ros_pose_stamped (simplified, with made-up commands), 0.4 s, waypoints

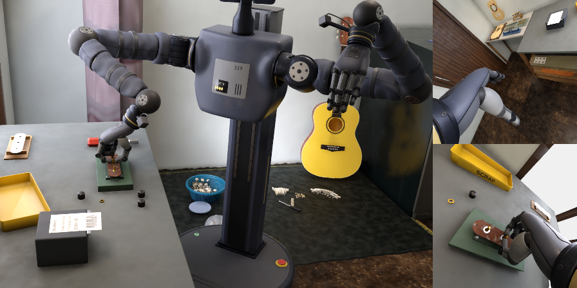R 468 -209 38, 0 0 -100, 59 -81 0, 1, tips 17 34 106, 19 57 108, 6 43 72, -10 40 64, -21 39 58. L 374 411 345, 0 0 -100, -100 0 0, 96, tips 15 12 123, 21 -106 124, 4 -106 125, -13 -107 122, -28 -104 102. Camera 1607 669 740, -83 -39 -40, -45 89 6
right_pose: {position: {x: 0.4678, y: -0.2090, z: 0.0383}, orientation: {x: 0.951, y: 0.309, z: 0.000, w: 0.001}}
right_gripper: {position: 0.0012}
right_thumb: {thumb_x: 0.0172, thumb_y: 0.0340, thumb_z: 0.1061}
right_index: {index_x: 0.0185, index_y: 0.0570, index_z: 0.1076}
right_middle: {middle_x: 0.0062, middle_y: 0.0434, middle_z: 0.0718}
right_ring: {ring_x: -0.0101, ring_y: 0.0401, ring_z: 0.0639}
right_little: {little_x: -0.0211, little_y: 0.0389, little_z: 0.0575}
left_pose: {position: {x: 0.3741, y: 0.4110, z: 0.3453}, orientation: {x: 0.707, y: -0.707, z: 0.000, w: 0.001}}
left_gripper: {position: 0.0960}
left_thumb: {thumb_x: 0.0150, thumb_y: 0.0120, thumb_z: 0.1231}
left_index: {index_x: 0.0211, index_y: -0.1057, index_z: 0.1242}
left_middle: {middle_x: 0.0040, middle_y: -0.1062, middle_z: 0.1253}
left_ring: {ring_x: -0.0126, ring_y: -0.1069, ring_z: 0.1215}
left_little: {little_x: -0.0282, little_y: -0.1044, little_z: 0.1022}

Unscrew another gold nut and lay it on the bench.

right_pose: {position: {x: 0.4691, y: -0.2080, z: 0.0375}, orientation: {x: 0.729, y: 0.684, z: 0.001, w: -0.004}}
right_gripper: {position: 0.0000}
right_thumb: {thumb_x: 0.0181, thumb_y: 0.0400, thumb_z: 0.1031}
right_index: {index_x: 0.0197, index_y: 0.0500, index_z: 0.1046}
right_middle: {middle_x: 0.0062, middle_y: 0.0434, middle_z: 0.0672}
right_ring: {ring_x: -0.0100, ring_y: 0.0400, ring_z: 0.0594}
right_little: {little_x: -0.0199, little_y: 0.0399, little_z: 0.0541}
left_pose: {position: {x: 0.3742, y: 0.4102, z: 0.3457}, orientation: {x: 0.708, y: -0.706, z: 0.000, w: 0.000}}
